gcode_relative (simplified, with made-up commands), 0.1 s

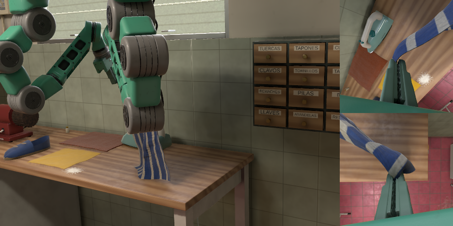R 228 -43 348, 42 0 -91, 32 -94 14, 3. L 349 217 357, 42 -1 -91, -86 -34 -39, 2. Base. Camera -844 -1056 579, 76 62 -20, 63 -78 -5

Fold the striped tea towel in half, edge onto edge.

T1 G91 G1 X-3.7 Y2.1 Z13.9 A0.2 B-0.6 C0.3 S0.4
T2 G91 G1 X-3.7 Y2.0 Z13.9 A0.0 B-0.9 C-0.1 S0.0
